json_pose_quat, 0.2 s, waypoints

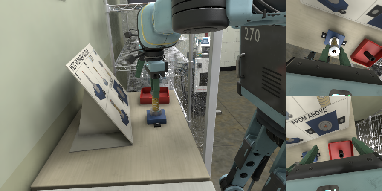R 461 -242 144, 35 0 -94, 0 -100 0, 110. L 401 -62 108, 0 0 -100, 13 -99 0, 31. Base. Camera 440 608 375, 1 -93 -38, -100 2 -6
{"right": {"position": [0.461, -0.242, 0.144], "rotation": [0.001, -0.984, 0.003, -0.176], "gripper": 0.110}, "left": {"position": [0.401, -0.062, 0.108], "rotation": [0.000, -0.998, -0.067, -0.001], "gripper": 0.031}, "base": [0.000, 0.000, 0.000]}

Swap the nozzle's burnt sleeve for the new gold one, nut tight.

{"right": {"position": [0.462, -0.242, 0.143]}, "left": {"position": [0.402, -0.063, 0.108], "rotation": [0.000, -0.984, 0.176, -0.001], "gripper": 0.001}}
